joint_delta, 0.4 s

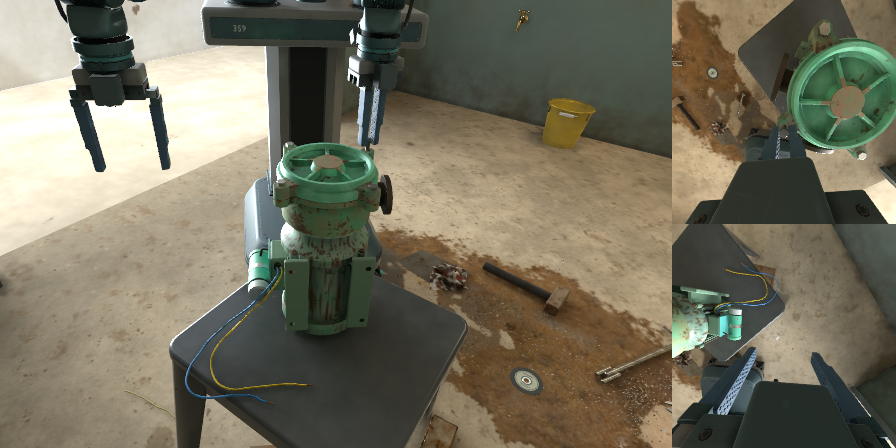R joints 17 132 168 0 -90 -17, 722 -371 811, 0 0 -100, 0 -100 0, 80. L joints -15 95 135 0 -90 30, 658 8 811, -1 0 -100, 26 -97 0, 12. Torso joints 561. Camera 1332 -195 1106, -80 18 -57, 19 98 5

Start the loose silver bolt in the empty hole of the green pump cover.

R500501501500499500500 L501501501500499499489 T490
